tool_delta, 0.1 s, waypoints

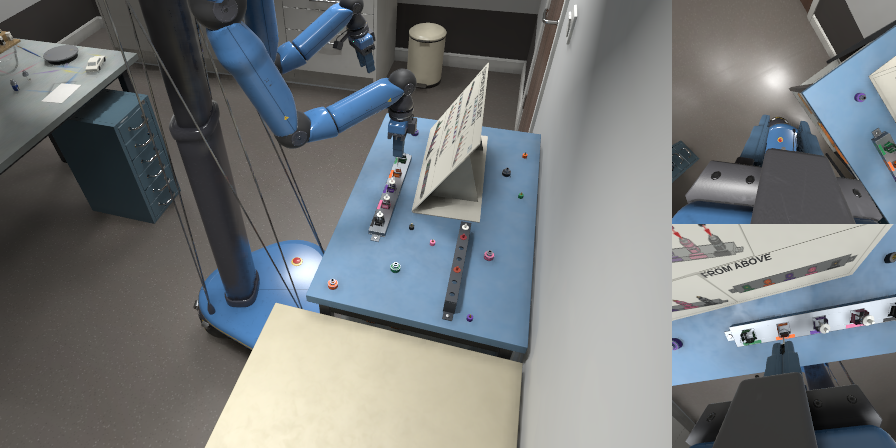R 146 910 1201, 0 100 0, -30 0 -95, 4. L 71 838 1596, 22 97 11, 44 0 -90, 40. Base. Camera 1067, -3 71 71, 100 4 0

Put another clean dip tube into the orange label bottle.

R501500519500500501496 L500501500 B500500500
